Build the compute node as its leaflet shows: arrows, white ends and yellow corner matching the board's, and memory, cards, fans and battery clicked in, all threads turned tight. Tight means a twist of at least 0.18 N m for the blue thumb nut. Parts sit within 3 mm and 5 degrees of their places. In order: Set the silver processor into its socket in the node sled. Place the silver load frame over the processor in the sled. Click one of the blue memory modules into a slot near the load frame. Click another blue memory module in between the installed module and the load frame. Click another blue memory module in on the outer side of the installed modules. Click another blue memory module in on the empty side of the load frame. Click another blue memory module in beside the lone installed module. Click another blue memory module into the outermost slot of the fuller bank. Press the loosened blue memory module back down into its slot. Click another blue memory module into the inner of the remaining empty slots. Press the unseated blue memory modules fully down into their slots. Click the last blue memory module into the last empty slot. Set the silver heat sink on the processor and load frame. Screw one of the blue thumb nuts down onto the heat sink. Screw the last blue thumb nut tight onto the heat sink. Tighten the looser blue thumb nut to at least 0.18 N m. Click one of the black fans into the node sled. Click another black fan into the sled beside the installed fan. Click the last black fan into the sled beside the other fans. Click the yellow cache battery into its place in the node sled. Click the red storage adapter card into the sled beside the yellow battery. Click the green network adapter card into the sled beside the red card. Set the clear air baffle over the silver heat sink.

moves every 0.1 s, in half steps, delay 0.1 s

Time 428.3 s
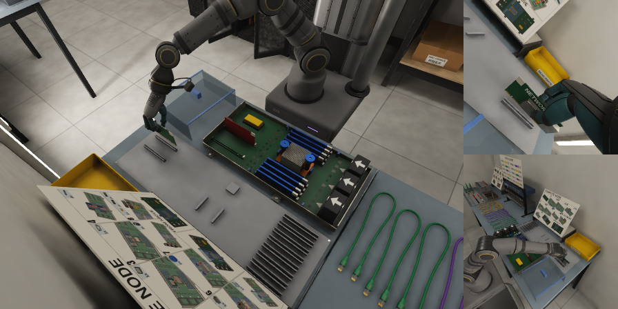C554 R435643389500600500436500423005t513531604i518549605m504549606e518578442

R571424490
R605454482
R625480480
R634498479502500498500
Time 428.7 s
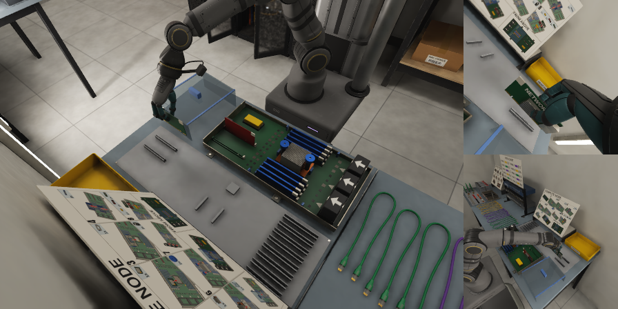C554 R449631387500600500436500423005t513531604i518549605m504549606e529571442

R636504478
R634510479504498498500
R629518481
R609538484
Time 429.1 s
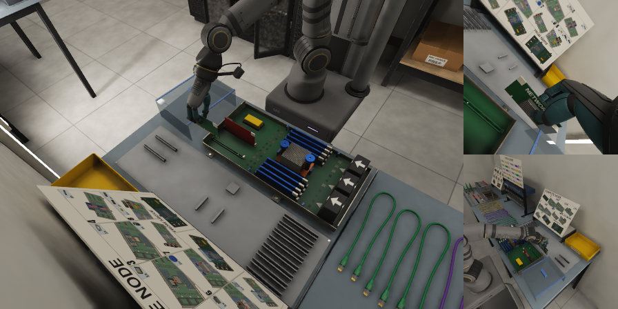C554 R473632383500600502436502423005t513531604i518549605m504549606e548564444

R577564489
R543576493
R518572496
R504550500500500498500
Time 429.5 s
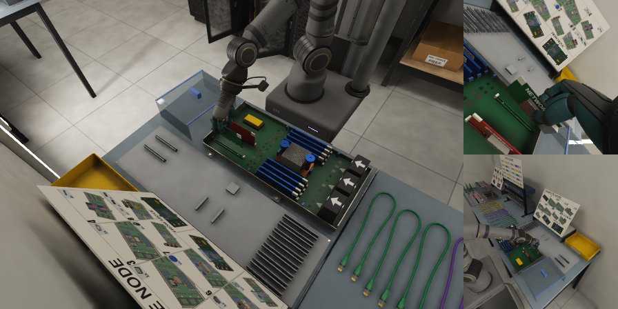C554 R486643381501600502437502423005t513531604i518549605m504549606e557564445

R500526500
hold
hold
hold
hold
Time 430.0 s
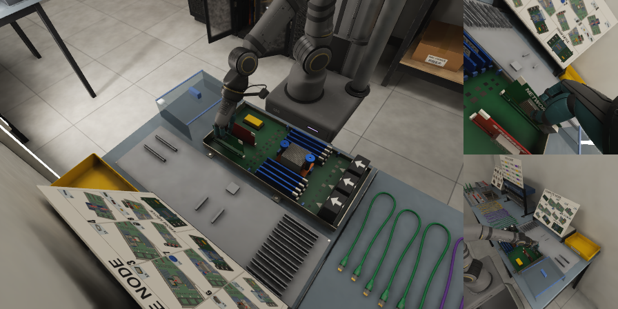C554 R487648381502600502437503423005t513531604i518549605m504549606e555564444

hold
hold
R498500500
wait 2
R498506498501496508500
R498512498504492518500
R498518498504492518500
R498518498
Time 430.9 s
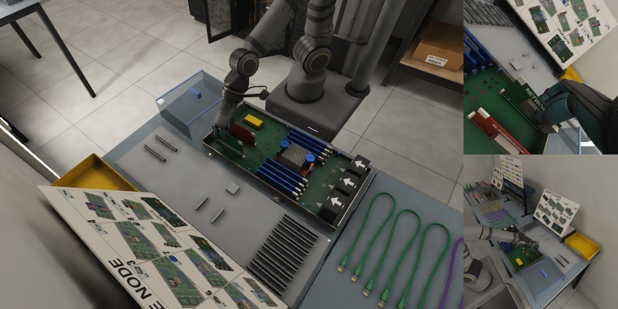C554 R486649380497600503438500421005t513531604i518549605m504549606e555564444

R498520500
R498518500
R498514502
Rt499510497
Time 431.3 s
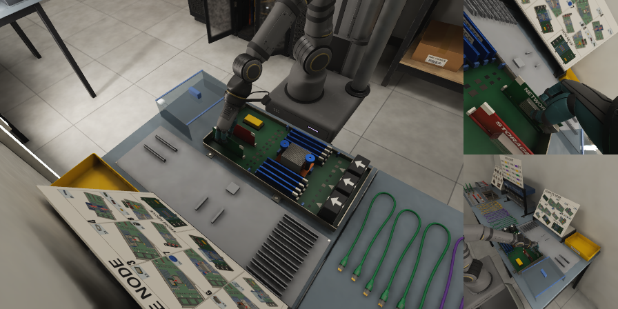C554 R486652380492600504440498420005t514531604i518549605m504548605e554564444

hold
hold
hold
hold
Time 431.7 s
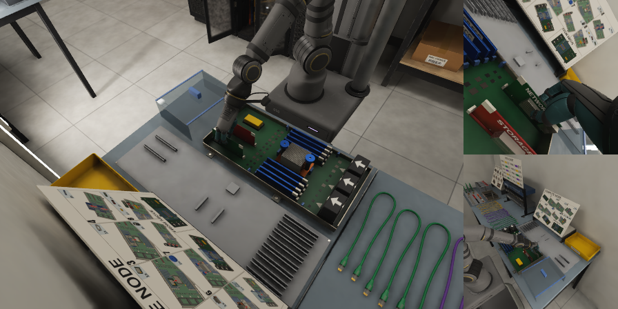C554 R486653380493600504440498420005t513531604i517549605m503548605e553564444

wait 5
Rt501518493i499489496m500492496
Rt503528486i499482492m500489494
R498504500t503532482i499480490m501487493
R498510500i500480490
R498518500t504531483
R498524500
R498530500
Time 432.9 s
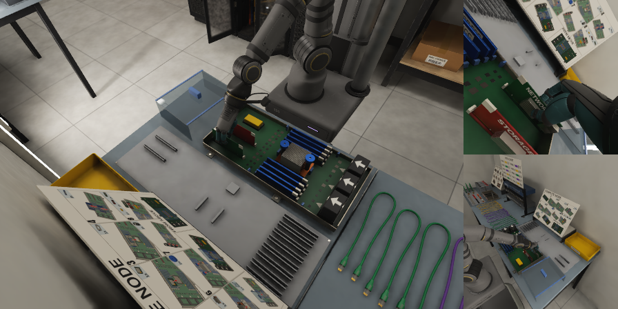C554 R486654380492600503440498420003t513532604i517548604m506548605e553564444

R498528500t504532482m498489495
hold
R498518500
R498508500
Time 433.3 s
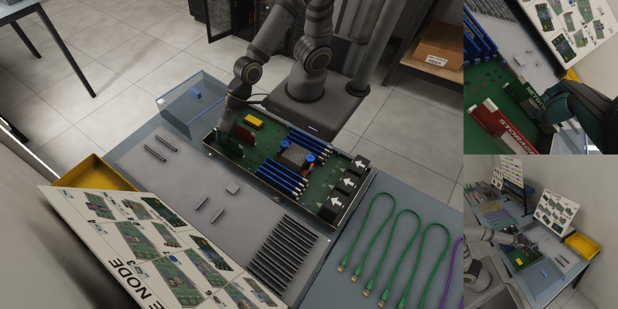C554 R486654380492600503440497420003t513532604i517548604m505548604e552564443

R498500500
R498492500
R498492500
hold
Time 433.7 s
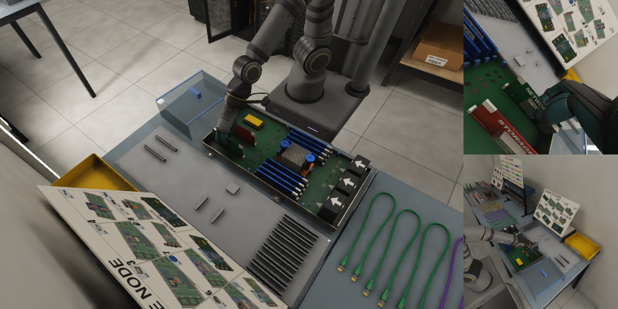C554 R486653380493600504440499420004t513532604i517548605m504548605e553564444

hold
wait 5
Rt503527487i500484493m500490495
Rt501511496i500494497m500496498
Rt500499500i498500500m500501500
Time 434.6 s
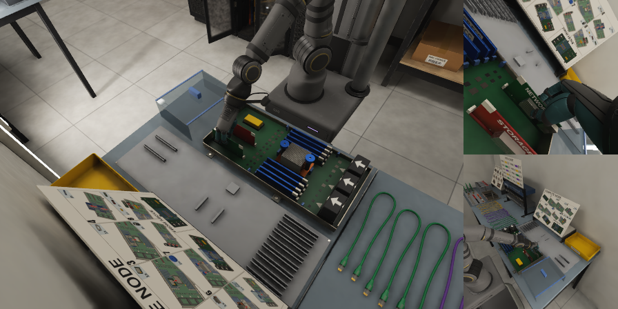C554 R486653380493600504440499420004t514532604i519548605m504548605e553564444

Ri496502500
Rt499499500i499502500m500502500
Rt499499500i499502500m500502500
Rt499495500i500505500m500505500
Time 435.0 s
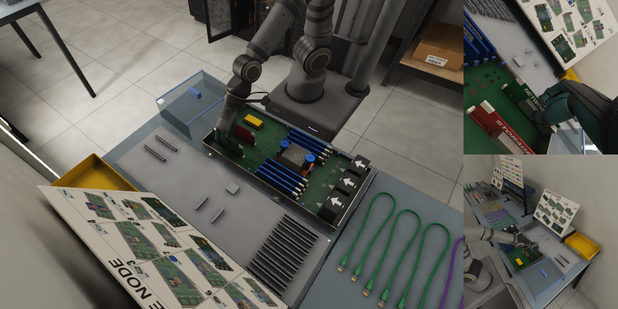C554 R486652380493600504440498420009t514529605i517551605m504550606e553564444

Rt499490499i500509500m500508500
Rt499492500i501506501m499507500
hold
Ri500501500
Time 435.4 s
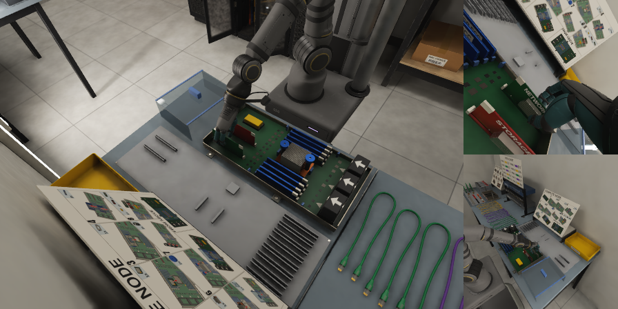C554 R486652380493600504440498420025t513521604i518558605m504558606e553564444

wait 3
R498498500
R498484500
R498466500
R496444502
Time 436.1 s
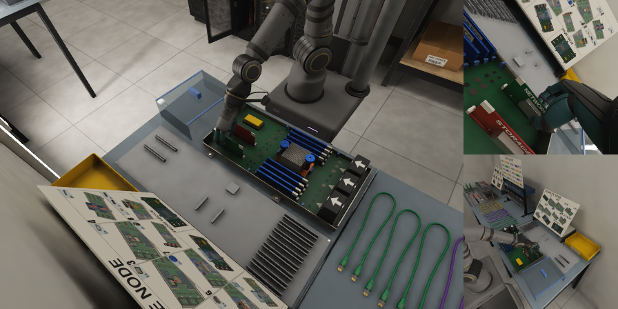C554 R486652380493600504440499420026t512519605i517559605m504559606e554564444

R491432511
R473440543500504498500
R451456578500506496500
R434472606497510494500
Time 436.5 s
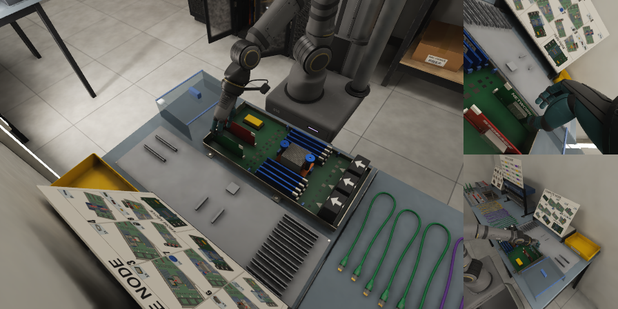C554 R484641383493600504439498421026t512519605i517559605m504559606e559563446

R427476615497510494500
R427478617497510494500
R429478617497510494500
R428478613498510496500
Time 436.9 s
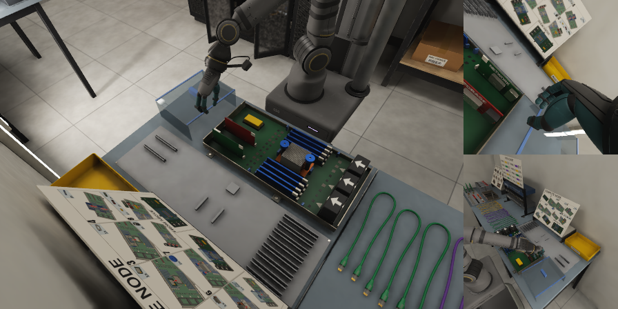C554 R473637402497600502435499424026t512519605i517559605m504559606e558563448

R432480606498510496500
R447496583
R468512552500504498500
R485516524
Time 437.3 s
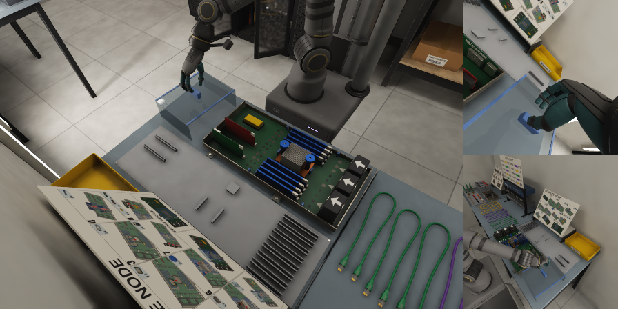C554 R461633421499600500431500428026t512519605i517559605m504559606e552564448

hold
hold
hold
R502516498500502498500
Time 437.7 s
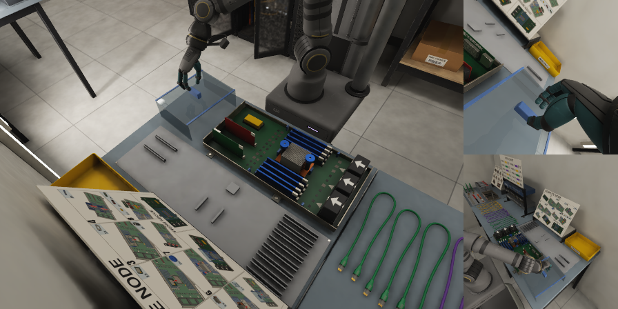C554 R459635425500600500430500428026t512519605i517559605m504559606e550564449

R502532498
R502540498
R500536498
R500522500
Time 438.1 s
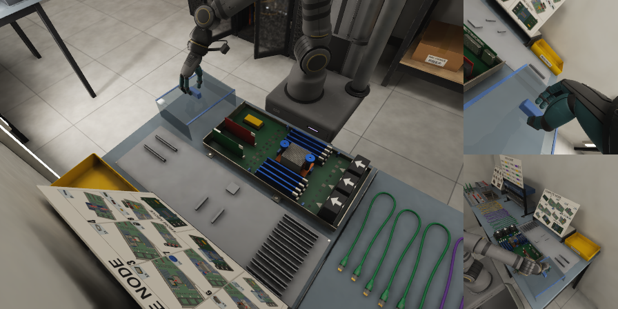C554 R460641424501600500430501429026t512519605i517559605m504559606e548564448

hold
R500502500
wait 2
Rt500507500i500496500m500494500
hold
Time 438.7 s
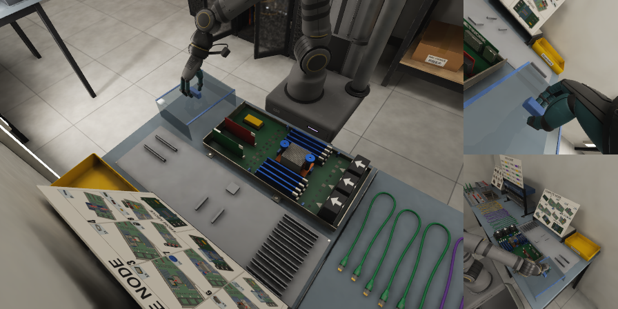C554 R460643424500600500430500429026t512519605i517559605m504559606e547564448

Ri500496500m500494500
Rt500505500i500496500m500494500
Rt500505499i500496500m500499499
Rt500503500i500495500
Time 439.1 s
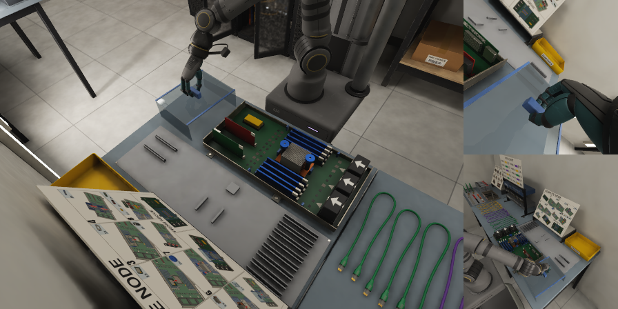C554 R460643424500600500430500429015t513526605i517554605m503553606e547564448

Rt500503499i500499500m500496499
Rt501507498i500497499m500494499
Rt501511496i500494497m500493498
Rt501511496
Ri500494498
hold
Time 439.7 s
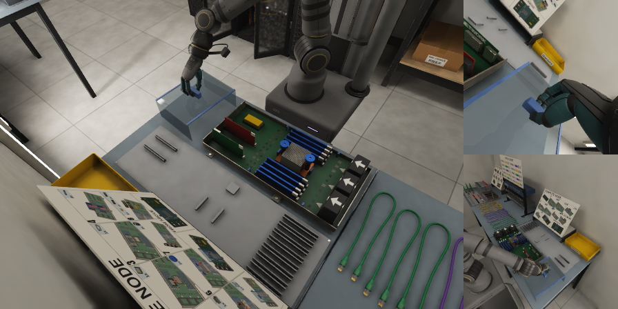C554 R460643424500600500430501429012t513528604i518552605m503552606e547564448

hold
hold
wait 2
R498490498
R498472498
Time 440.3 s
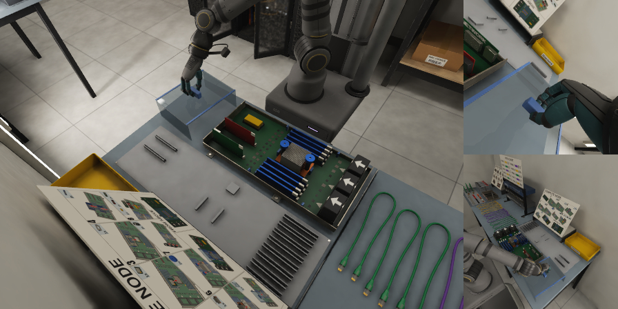C554 R460643424500600500430500429012t513528604i518552605m503552606e547564448

R500444498
R500416500
R511400491
R529398475
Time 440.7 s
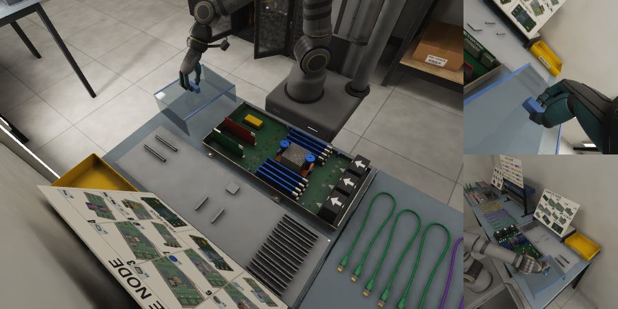C554 R460635424500600500430500429011t513528604i518552605m503552606e550564449

R557416451500498500500
R583442432500496500500e580500497
R600468420
R607484413500496500500
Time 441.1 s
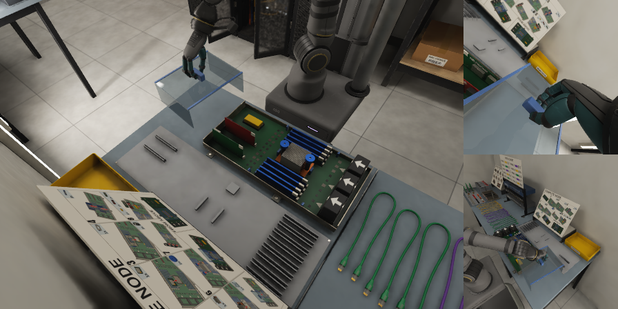C554 R468619417500600500430500428011t513528604i518552605m503552606e561563449

R609490411
R611490411500496498500
R611490411500496498500
R610490409
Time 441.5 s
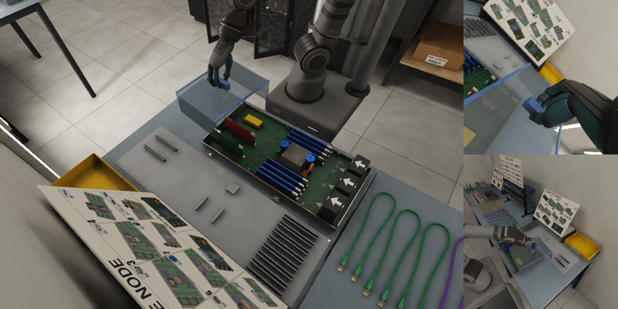C554 R488617401499600501431500427011t513528604i518552605m503552606e577566449

R609492411500496498500e548520517
R609492411500496498500e529514527
R609492411500496498500e512508531
R609490411500496500500
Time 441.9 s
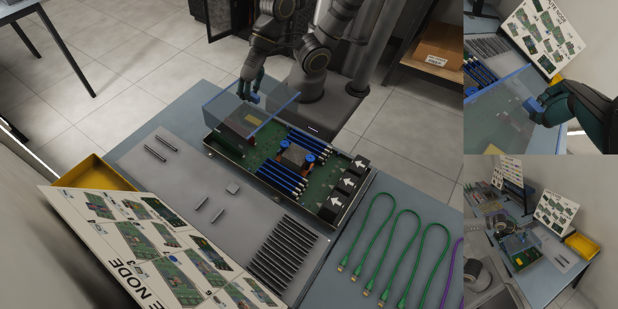C554 R507616385500600501433501426011t513528604i518552605m503552606e586569452

R607494411500496500500
R605500414500496500500e498500498
R590522425500496498500e491496495
R566552446
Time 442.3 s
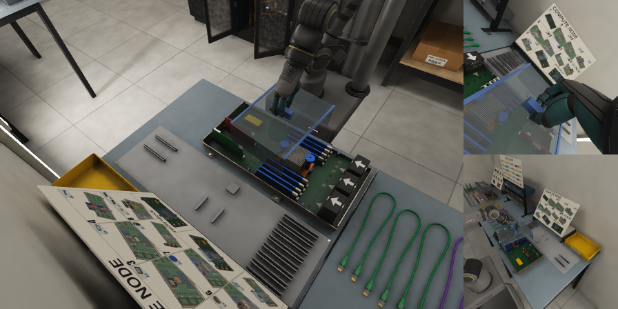C554 R525615371499600501435501424011t513528604i518552605m503552606e587570454

R539572469
R517572486
R504552496t499511497
hold
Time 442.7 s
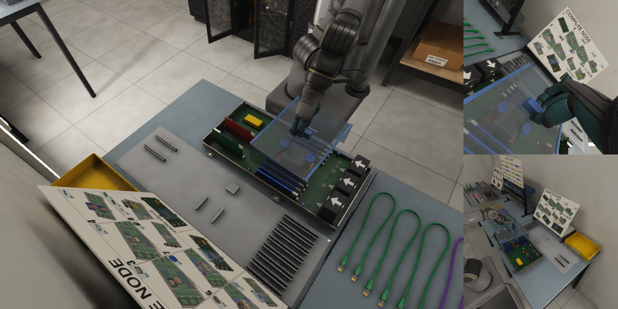C554 R536626362500600502436501423011t513528604i518552605m503552606e586570453

hold
hold
hold
hold
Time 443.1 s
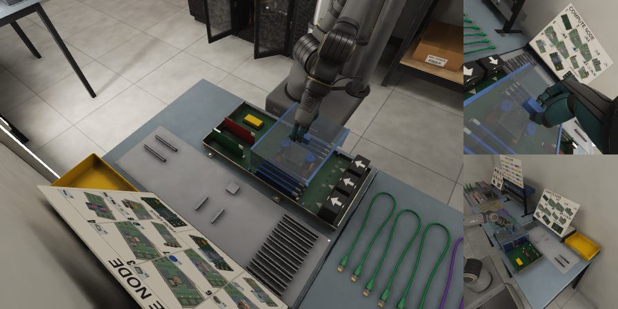C554 R536629362500600501436501423012t512528604i518552605m503552606e586569452

R496498500
hold
hold
R496498500
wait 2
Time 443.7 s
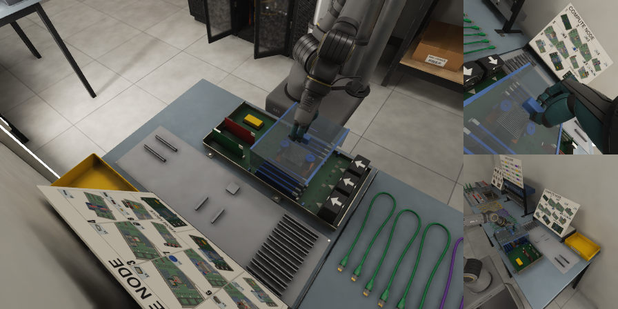C554 R536629362500600501436501423012t512528604i518552605m503552606e586569452

hold
hold
hold
hold
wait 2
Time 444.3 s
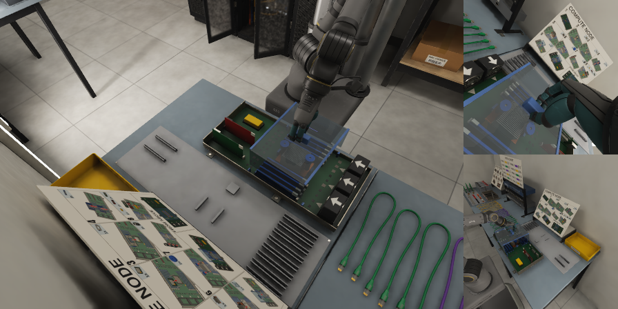C554 R536629362500600501436501423012t512528604i518552605m503552606e586569452

R498506500498498500500
R498512502496496500500
R498518502496494500500
R498520502
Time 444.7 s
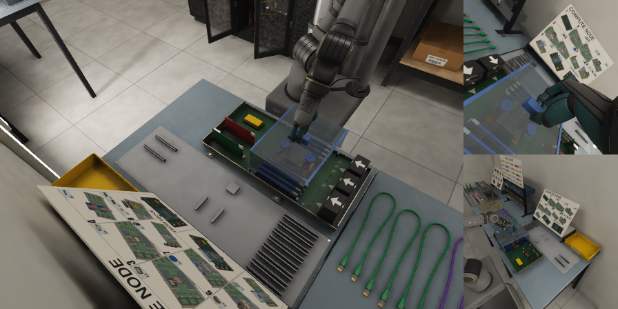C554 R536630362500600500437500422012t512528604i518552605m503552606e586569452

R498520500
R498518500
R498512500
hold
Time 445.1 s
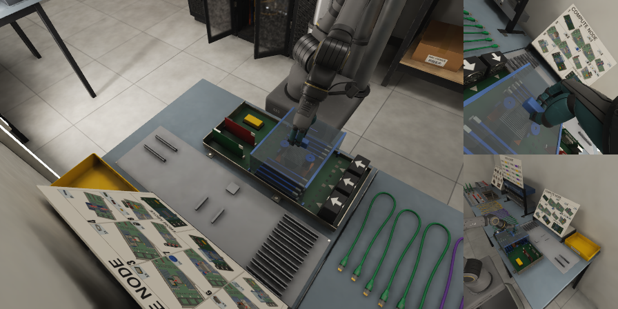C554 R536634362500600499438499421012t512528604i518552605m503552606e585569453

hold
hold
R498504500
R498512500
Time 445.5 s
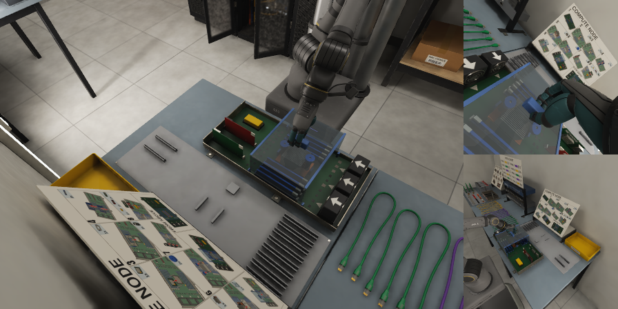C554 R536635362500600499438499421012t512528604i518552605m503552606e585569452

R498520500
R498522498
R498520500
R498518500
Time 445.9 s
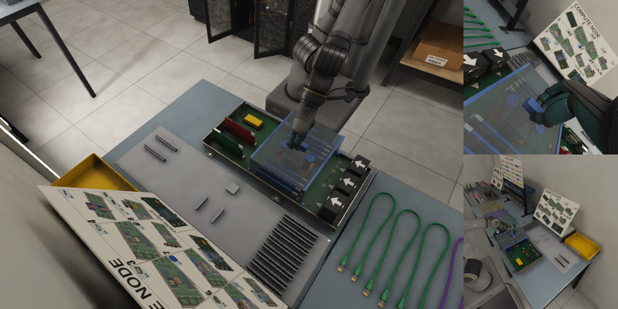C554 R536638362500600499438499421012t512528604i518552605m503552606e584569452

R498512500
hold
R498500500
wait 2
R498502500t500508498i499495499m501496499
Rt500503499i500498499m500499499
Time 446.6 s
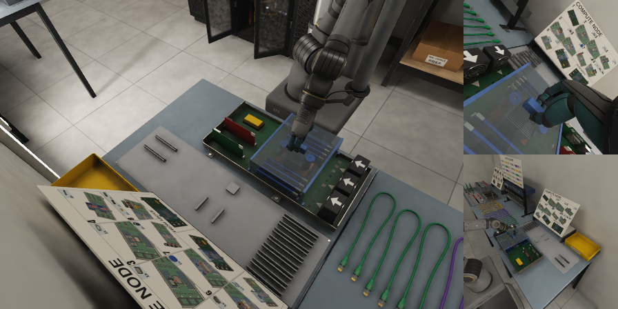C554 R536640362500600499438499421012t512528605i517552605m504552606e584568451

Rt500499500i500501500m500501500
Rt500499500i500502500
Rt500498500i500502500m500502500
Rt500498500i500503500m500503500
Rt500494500i500506500m500506500
Rt500489500i500511501m500510500
Rt500485500i500515501m500514500
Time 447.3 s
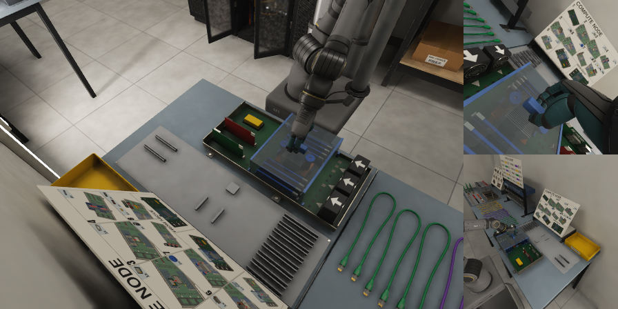C554 R536640362500600499438499421020t512524605i517556605m503556606e584568451

Rt500483500i500517500m500516499
Ri500511499m500512499
hold
hold
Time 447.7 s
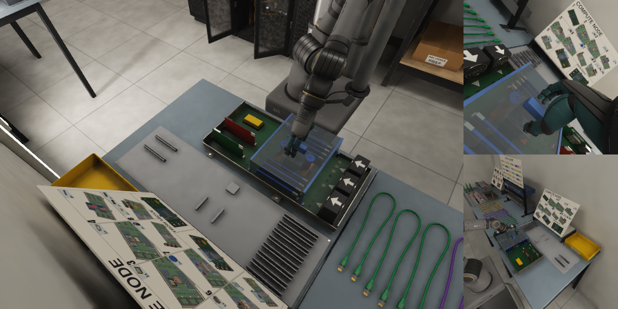C554 R536640362500600499438499421055t512506605i518574606m503573605e584568451

hold
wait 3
Re486494504
Re471488509
Re457486513
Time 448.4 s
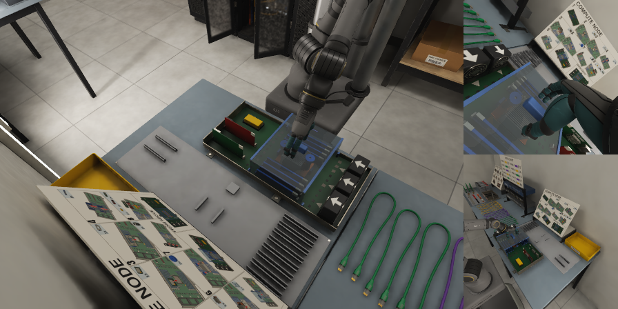C554 R536640362500600499438499421060t512504605i518576605m503576605e583568451

Re455486513
Re457488511
Re459490511
Re461492509
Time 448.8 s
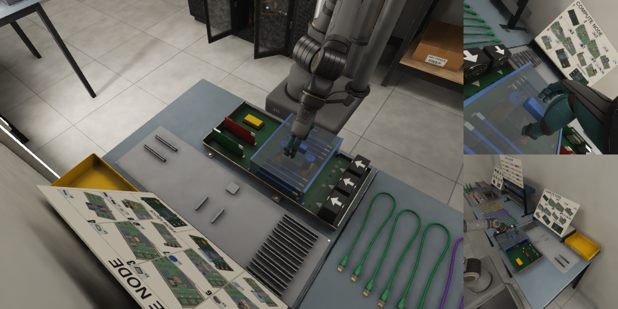C554 R536640362500600499438499421060t512504605i518576605m503576605e576566453

Re461494509
Re463494508
R498494500
R498474502e484500516
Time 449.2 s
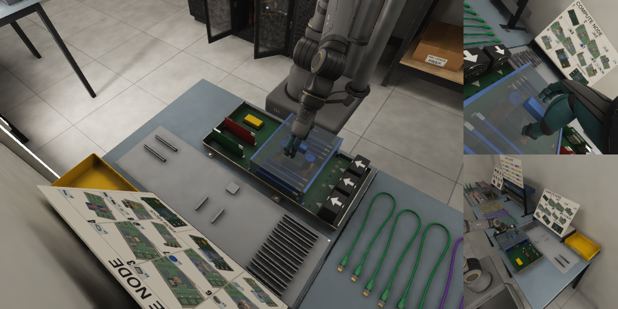C554 R536640362500600499438499421060t512504605i518576605m503576605e569564455

R503452506
R514428519
R526414533
R533406543
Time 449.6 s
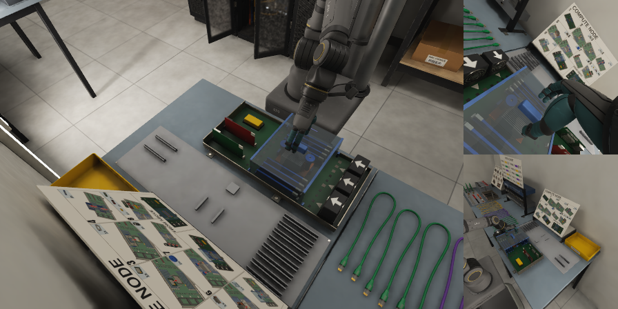C554 R537633363500600499438499421060t512504605i518576605m503576605e568565459

R535410544
R531422539
R524442530
R512466517
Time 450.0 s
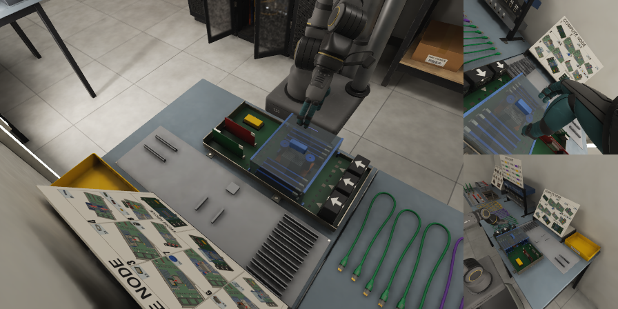C554 R543618371500600499438499421060t512504605i518576605m503576605e571568471

hold
hold
hold
hold
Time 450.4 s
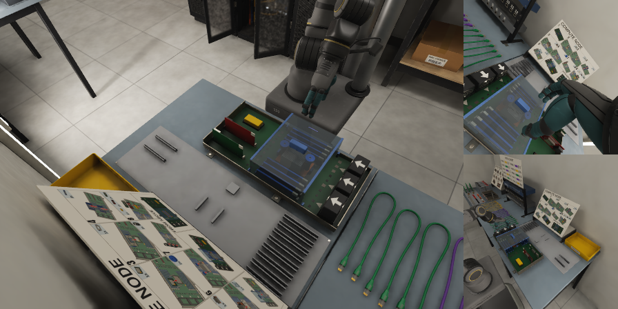C554 R545613373500600499438499421060t512504605i518576605m503576605e572569473

hold
hold
R498502498
hold
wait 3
